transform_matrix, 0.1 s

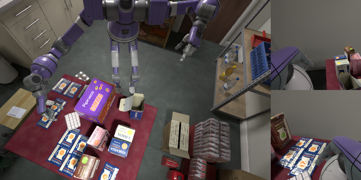R 619 -436 104, 22 60 -77, 94 -34 0, 36, tips 15 12 124, 15 82 125, 6 44 74, -10 40 66. L 460 245 391, 15 -46 -87, -96 14 -24, 72, tips 15 12 123, 15 -105 124, 7 -44 74, -10 -40 66. Base. Camera 930 -70 877, -49 11 -87, 12 99 7
right matrix: 0.260 0.941 0.218 0.619 0.720 -0.339 0.605 -0.436 0.643 -0.001 -0.766 0.104; gripper: 0.036; thumb: 0.015 0.012 0.124; index: 0.015 0.082 0.125; middle: 0.006 0.044 0.074; ring: -0.010 0.040 0.066
left matrix: -0.236 -0.960 0.148 0.460 -0.875 0.144 -0.462 0.245 0.422 -0.239 -0.875 0.391; gripper: 0.072; thumb: 0.015 0.012 0.123; index: 0.015 -0.105 0.124; middle: 0.007 -0.044 0.074; ring: -0.010 -0.040 0.066
base: 0.000 0.000 0.000

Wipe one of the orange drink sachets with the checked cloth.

right matrix: 0.260 0.941 0.218 0.624 0.720 -0.339 0.605 -0.423 0.643 -0.001 -0.766 0.086; middle: 0.006 0.044 0.075
left index: 0.015 -0.106 0.124
